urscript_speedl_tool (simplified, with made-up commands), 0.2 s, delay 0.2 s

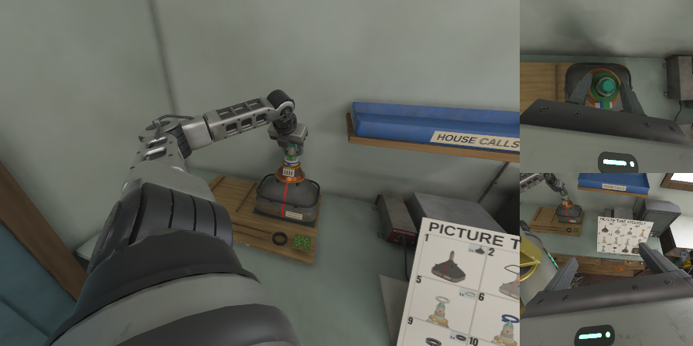R 229 -44 -185, 27 55 79, 95 -26 -14, 110. L 114 280 627, 30 82 49, 85 0 -52, 50. Base. Head 66 31. Camera 546, 0 51 86, 100 0 0

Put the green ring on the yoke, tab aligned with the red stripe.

right: speedl(in_tool([0.000, 0.000, 0.000, 0.00, 0.00, 0.00]), a=5)
right: rq_move(0)
left: speedl(in_tool([-0.010, -0.001, 0.014, 0.00, 0.00, 0.00]), a=5)
left: rq_move(161)
set_base([0.000, 0.000, 0.00])
set_head([0.00, 0.00])
